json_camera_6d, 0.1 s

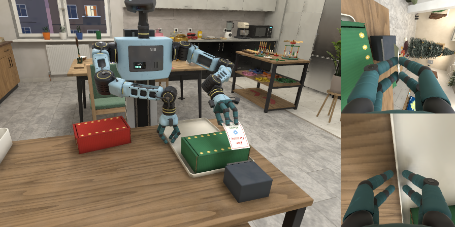R -11 121 1095, -3 92 39, 97 -7 23, 17, tips 18 -17 131, 19 16 131, -19 17 131, -19 -15 131. L 230 39 877, 23 76 -60, 14 -64 -76, 0, tips 19 6 130, 19 -5 130, -19 -4 130, -19 8 130. Base. Camera 1371, 2 -92 -40
{"right": {"position": [-0.011, 0.121, 1.095], "rotation": [-0.238, -0.390, 0.890, 0.971, -0.070, 0.229], "gripper": 0.017, "thumb": [0.018, -0.017, 0.131], "index": [0.019, 0.016, 0.131], "middle": [-0.019, 0.017, 0.131], "ring": [-0.019, -0.015, 0.131]}, "left": {"position": [0.230, 0.039, 0.877], "rotation": [0.963, -0.090, 0.255, 0.140, -0.640, -0.756], "gripper": 0.000, "thumb": [0.019, 0.006, 0.130], "index": [0.019, -0.005, 0.130], "middle": [-0.019, -0.004, 0.130], "ring": [-0.019, 0.008, 0.130]}, "base": [0.000, 0.000, 0.000]}

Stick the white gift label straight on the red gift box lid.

{"right": {"position": [-0.012, 0.103, 1.087], "rotation": [-0.251, -0.390, 0.886, 0.968, -0.074, 0.241], "gripper": 0.016, "thumb": [0.018, -0.017, 0.131], "index": [0.019, 0.017, 0.130], "middle": [-0.019, 0.016, 0.131], "ring": [-0.019, -0.016, 0.130]}, "left": {"position": [0.223, 0.037, 0.882], "rotation": [0.963, -0.091, 0.255, 0.140, -0.640, -0.756], "gripper": 0.000, "thumb": [0.019, -0.004, 0.125], "index": [0.019, 0.010, 0.122], "middle": [-0.019, 0.012, 0.121], "ring": [-0.019, -0.009, 0.121]}, "base": [0.000, 0.000, 0.000]}
